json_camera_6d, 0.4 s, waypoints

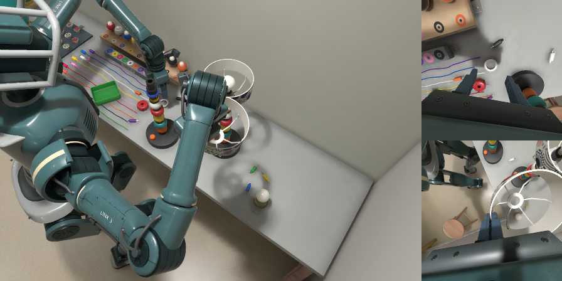R -32 -6 746, -12 40 91, 75 -56 35, 2. L -190 -198 1216, 1 53 85, 43 76 -48, 62. Base. Camera 1026, -1 -53 -85
{"right": {"position": [-0.032, -0.006, 0.746], "rotation": [-0.650, -0.725, 0.228, 0.750, -0.564, 0.345], "gripper": 0.002}, "left": {"position": [-0.190, -0.198, 1.216], "rotation": [0.901, -0.372, 0.224, 0.434, 0.763, -0.478], "gripper": 0.062}, "base": [0.000, 0.000, 0.000]}

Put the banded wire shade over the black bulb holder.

{"right": {"position": [-0.109, -0.073, 0.748], "rotation": [-0.841, -0.524, 0.139, 0.525, -0.725, 0.446], "gripper": 0.000}, "left": {"position": [-0.186, -0.183, 1.248], "rotation": [0.883, -0.402, 0.241, 0.469, 0.749, -0.469], "gripper": 0.062}, "base": [0.000, 0.000, 0.000]}
